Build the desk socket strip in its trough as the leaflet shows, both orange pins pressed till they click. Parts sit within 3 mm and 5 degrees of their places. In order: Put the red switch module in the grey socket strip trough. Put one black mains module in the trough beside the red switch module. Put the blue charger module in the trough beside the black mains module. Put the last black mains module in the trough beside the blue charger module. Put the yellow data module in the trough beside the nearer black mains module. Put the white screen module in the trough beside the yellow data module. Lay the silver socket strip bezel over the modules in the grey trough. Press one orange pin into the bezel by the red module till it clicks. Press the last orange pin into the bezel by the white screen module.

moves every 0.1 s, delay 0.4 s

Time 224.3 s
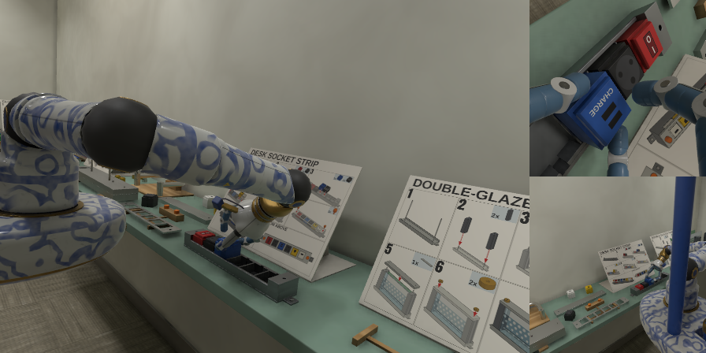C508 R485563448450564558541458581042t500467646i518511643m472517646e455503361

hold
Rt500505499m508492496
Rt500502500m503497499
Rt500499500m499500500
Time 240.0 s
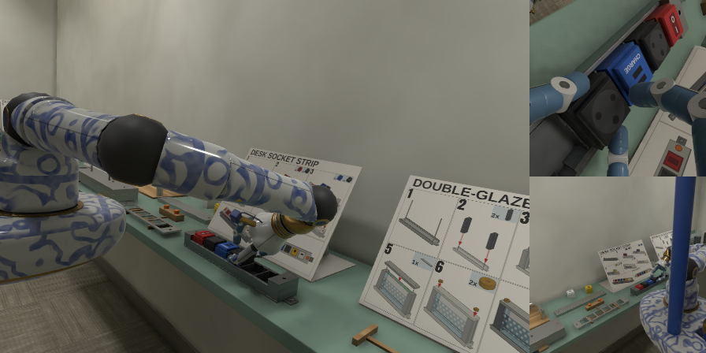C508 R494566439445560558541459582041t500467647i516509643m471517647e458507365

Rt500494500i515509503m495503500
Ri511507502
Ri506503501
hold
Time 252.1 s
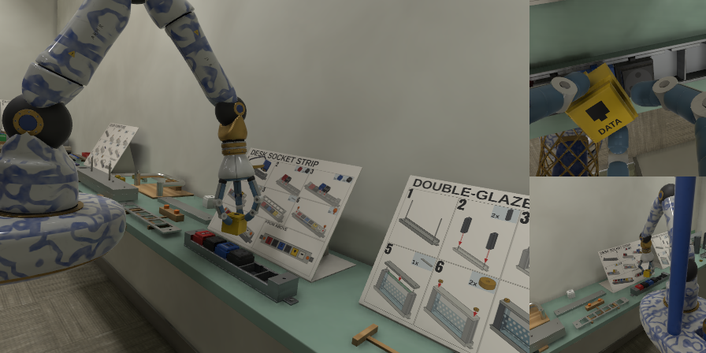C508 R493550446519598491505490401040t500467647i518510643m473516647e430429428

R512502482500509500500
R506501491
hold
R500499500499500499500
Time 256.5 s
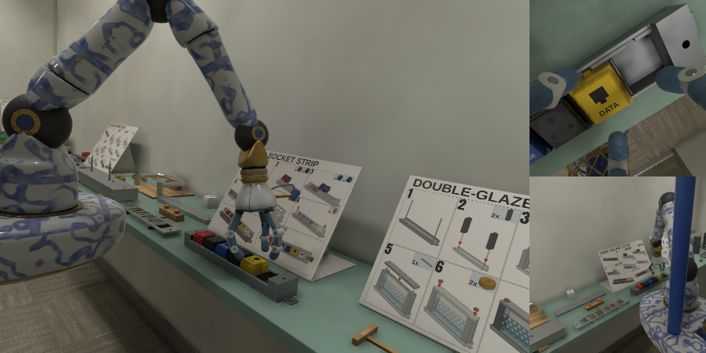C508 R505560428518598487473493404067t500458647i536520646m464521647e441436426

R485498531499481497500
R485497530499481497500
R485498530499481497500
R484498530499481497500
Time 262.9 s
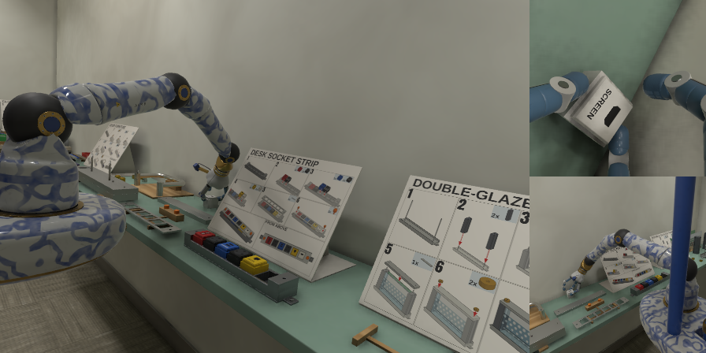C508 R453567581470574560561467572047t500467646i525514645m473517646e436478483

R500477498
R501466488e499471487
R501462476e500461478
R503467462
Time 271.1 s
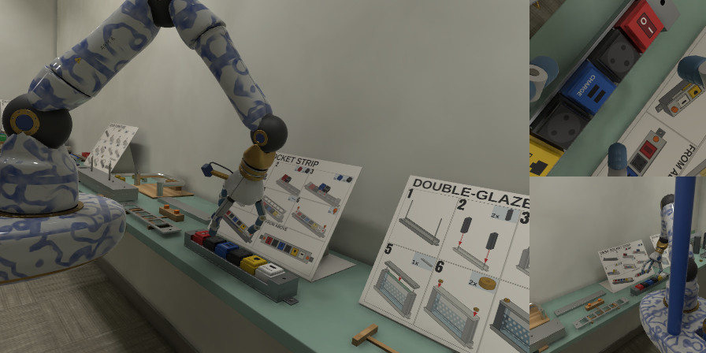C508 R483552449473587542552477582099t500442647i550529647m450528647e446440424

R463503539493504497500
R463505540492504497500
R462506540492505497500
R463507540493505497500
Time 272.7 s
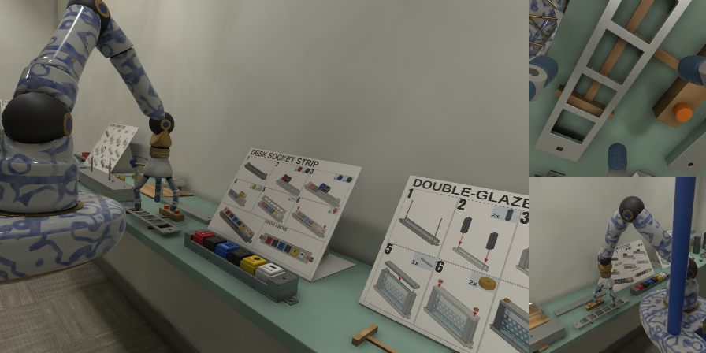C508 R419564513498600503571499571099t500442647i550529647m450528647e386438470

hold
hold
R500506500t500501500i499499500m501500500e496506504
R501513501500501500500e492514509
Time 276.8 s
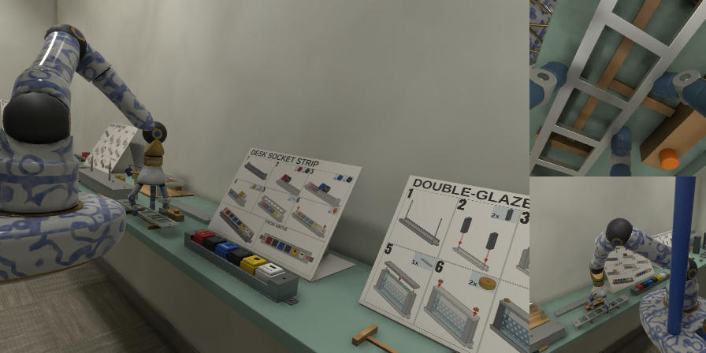C508 R414571519500600500572500569064t500451647i530520646m472520646e366455481

R506493493i499494499m503489498
R514487486
R522480478
R527476473i500493499m503489498
R532476468500500500500
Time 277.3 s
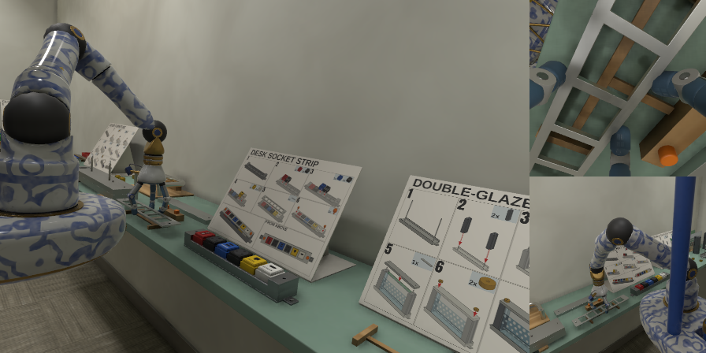C508 R414570519500600500572500569064t500450647i531519646m472519646e366454481

R535479465
R536484463
R537489462
R538494462
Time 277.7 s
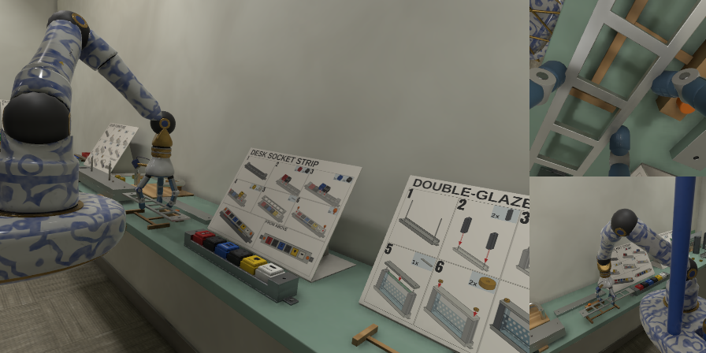C508 R424562509500600500572500569064t500449647i531518646m472518646e370448477

R539498462
R538501462500500500500e535497498
R538503462e537499497
R539503462e537502498
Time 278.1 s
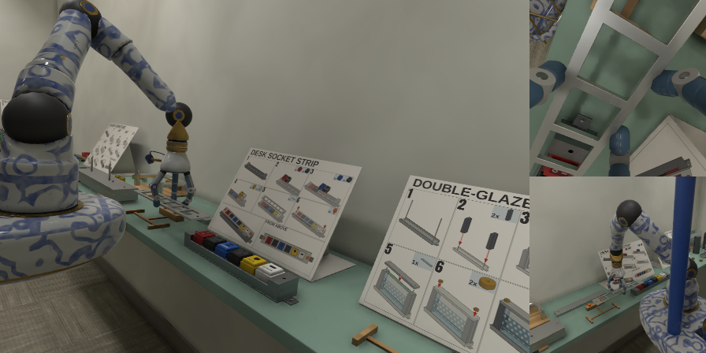C508 R440556494500600501572500569064t500449647i531518646m472518646e380441473

R538504462
R538504462
R538505462
R538505462
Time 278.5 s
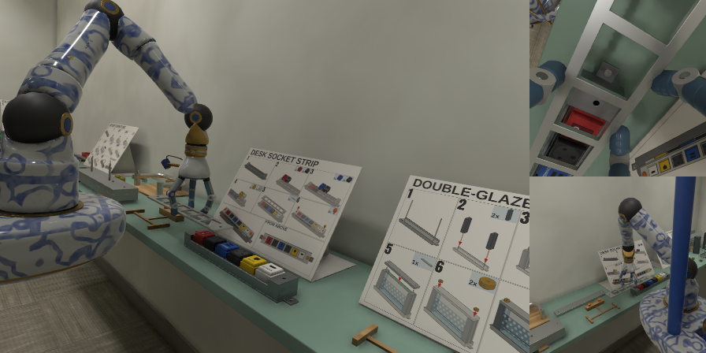C508 R458557478499600501572500569064t500449647i531518646m472518646e395440472

R538504462
R536504464
R534504466
R526503474500500500500
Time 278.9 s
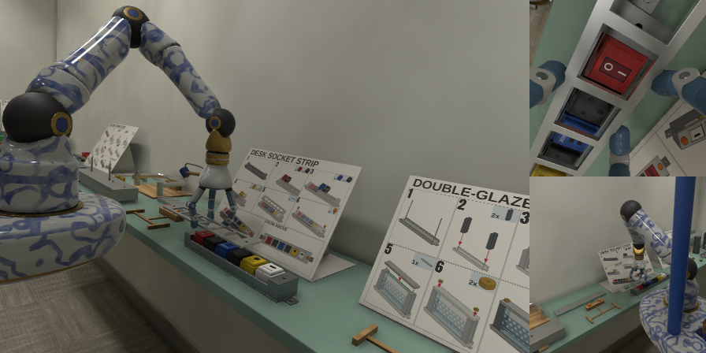C508 R474559462499600501572500569064t500449647i531518646m472518646e412443472

R518501482
R509500491
hold
hold
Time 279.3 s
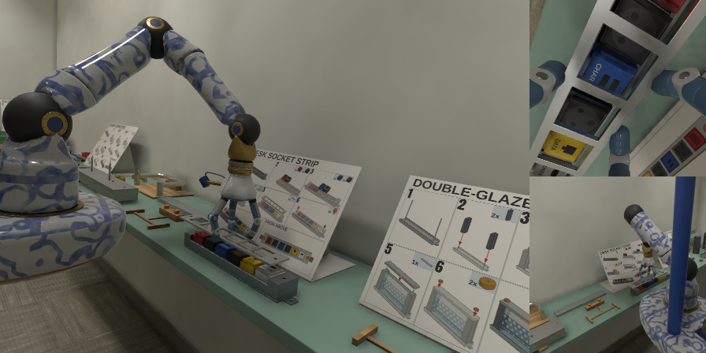C508 R490561448499600501572500569064t500449647i531518646m472518646e428448469

hold
R500502500t500513498i501494499
R500504500499501500500
R500505501
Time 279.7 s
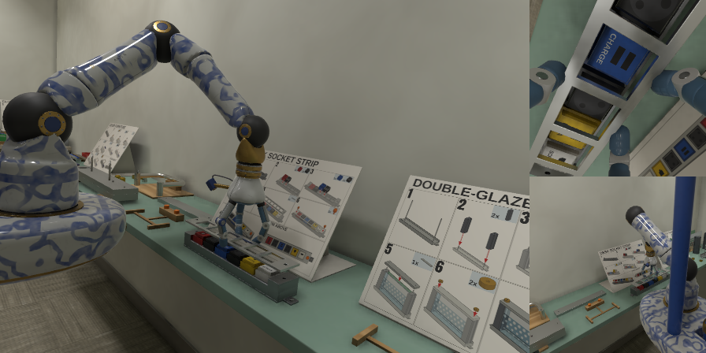C508 R493561445499600501572500569064t500449647i531518646m472518646e433450467

R501505501499500501500
R501506500
R500507500
R499507500
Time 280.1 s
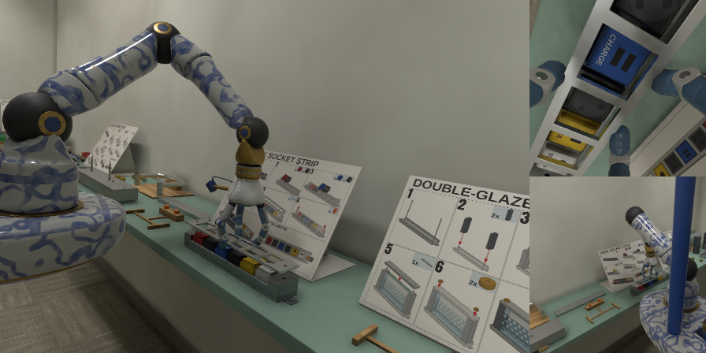C508 R493562445499600500573500569064t500449647i532518646m472518646e433451468

R500506500
R500505500
R500505500
hold
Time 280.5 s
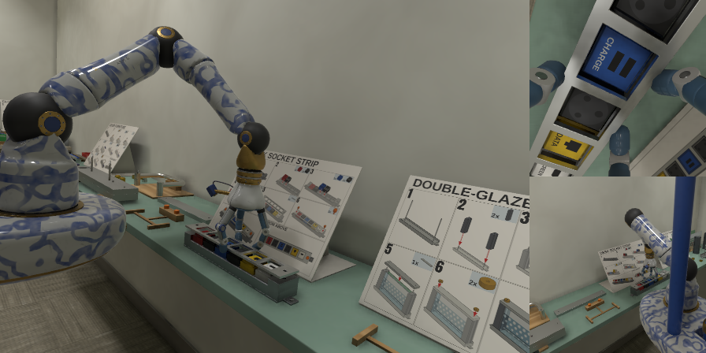C508 R493565445498600500572502569064t500449647i532518646m472518646e434453469

hold
hold
R500500500t500510499i500496500m503494499
Rt500503500i500499500m501497500
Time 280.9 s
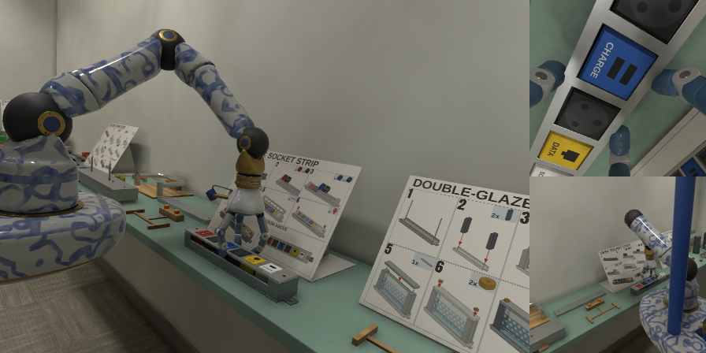C508 R493568445498600500572502569064t500449647i532518646m472518646e436454469

Rt500499500i501500500m499500500
Rt500499500i501500500m498500500
Rt500499500i502501500m498501500
Rt500498500i503501500m497501500
Rt500495500i508504500m493503500
Rt500490500i514508501m483508500
Rt500493500m483508500
Rt500498500i508505500m488505500
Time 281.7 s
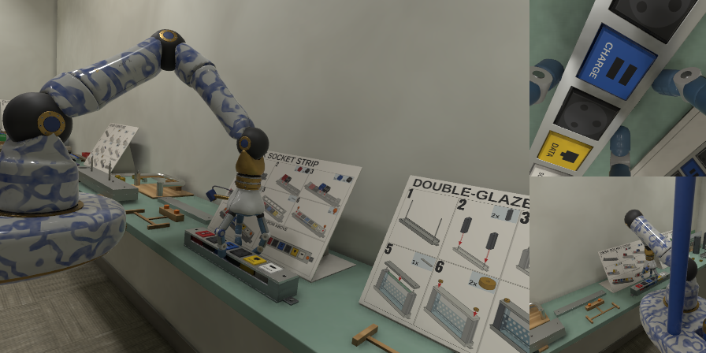C508 R494568445498600500572501569068t500447647i533519646m471519646e436454469

Rt500503500
Rt500504500
R500498500t500505500
R500489500
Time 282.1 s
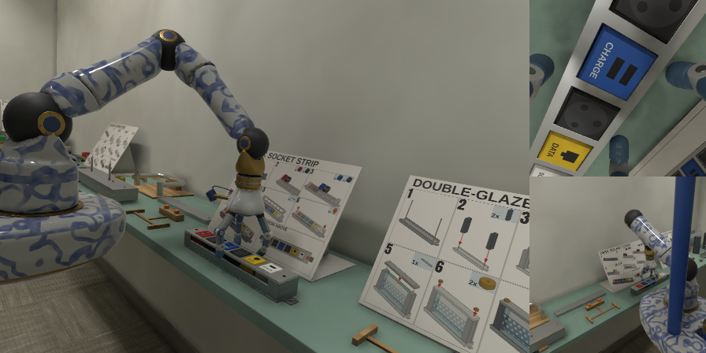C508 R494568445498600500572502569093t500438647i544525647m457526647e436454469

R498480502e489487496
R492473511
R485472521t500502500i497498500m502499500
R478480533t500508500i492496500m507496500
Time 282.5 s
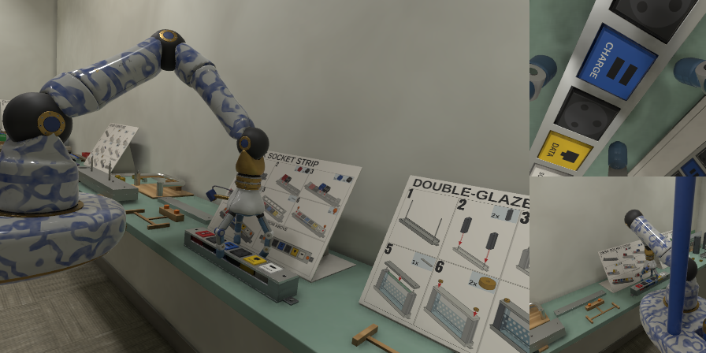C508 R494568445498600500572502569096t500442647i548527646m452527647e436454469

R472489540500500500500t500511500i489494500m510494500
R470494543t500510500i489494500m510494500
R470495543500500500500t500511500i490494500m510494500
R470496543t500512500i490494500m510494500
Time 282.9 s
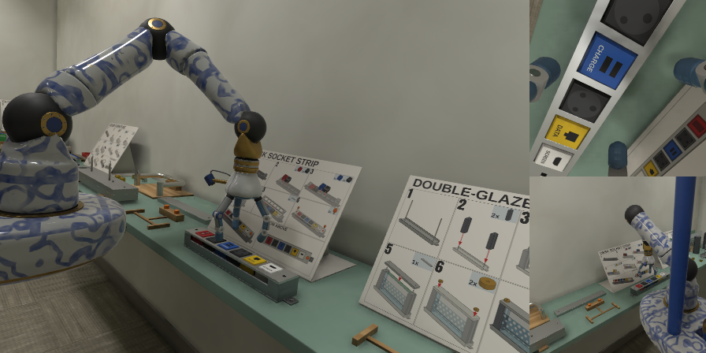C508 R490558449499600500572501569094t500444647i547527646m453527647e428448469

R470497544t500512500i490494500m511494500
R470499543501500500500t500512500i490494500m511494500e471498505
R470501543t500504499i496498499m504498499e473499505
R471503543t500513496i485491494m515491494e474503507
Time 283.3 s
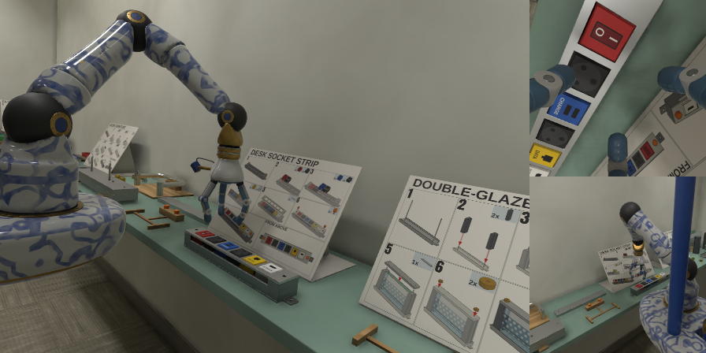C508 R478554467499600500572501569068t500457647i535520646m464521647e412444473

R471504543t500504500i497498500m503498500e475506509
R470506543t500507498i492495497m509495497e476509509
R470508543t500497502i504502503m496502503e478510509
R471509543t500498501m497502502
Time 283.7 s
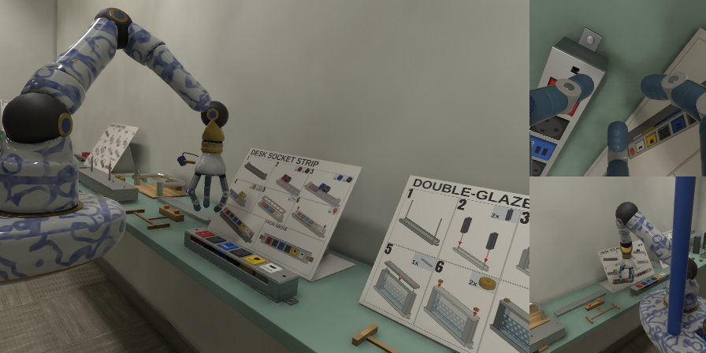C508 R464553485500600500573500569041t500471647i524514646m475514647e398444476

R472509542
R473510540
R475509537
R480506529
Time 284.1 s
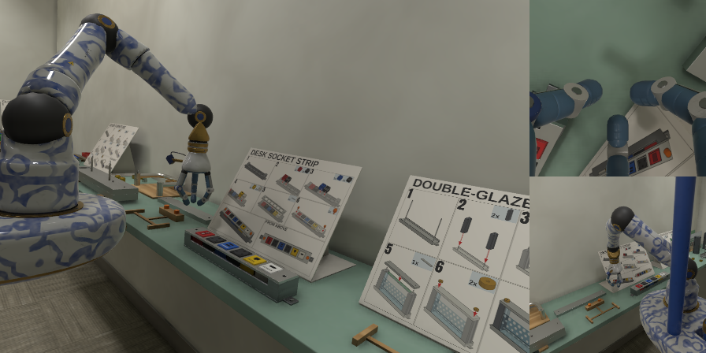C508 R451556503500600500573500569025t500478645i517510644m483510644e388448480

R486504520
R493502510
hold
hold
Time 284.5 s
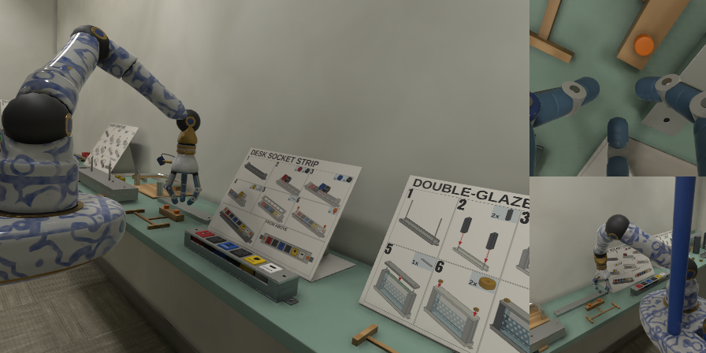C508 R438560520500600500572501569033t500475646i521512646m479512647e380454484

hold
hold
R500510501
R499520502500500499500
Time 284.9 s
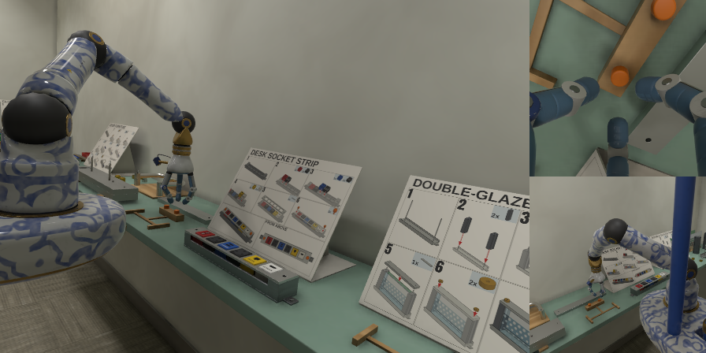C508 R434561525499600500572500569033t500475646i521512646m479512647e378456485

R499522502
R499517501
R500509500
R500503500
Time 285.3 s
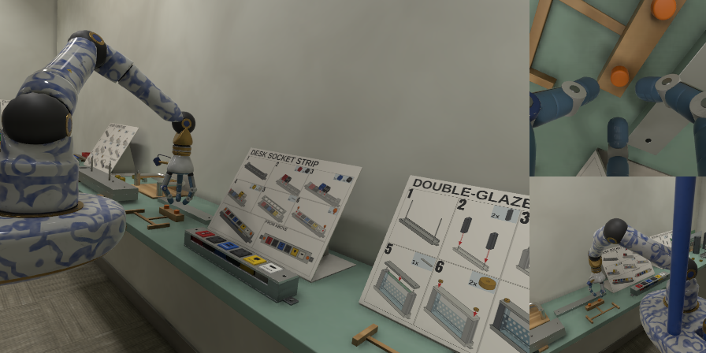C508 R434563525499600500573500569033t500475646i521512646m479512647e378457486

hold
Rt500502500i498499500m502498500
Rt500504500i496498500m504497500
Rt500504500i496498500m504497500
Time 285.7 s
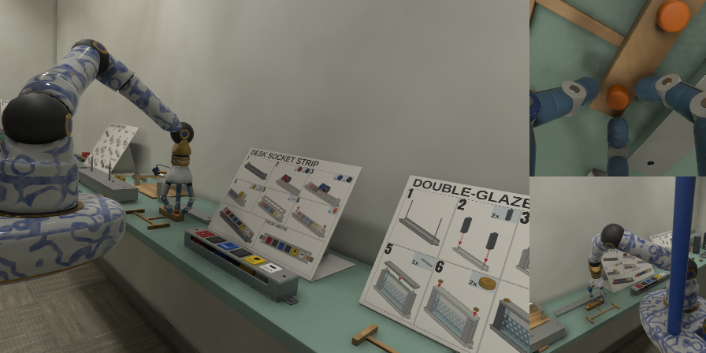C508 R434570526500600500572500569033t500475646i521512646m479512647e378461489

Rt500504500i496498500m505498500
Rt500504500i496498500m505498500
Rt500504500i496498500m505498500
Rt500504500i496497500m505497500
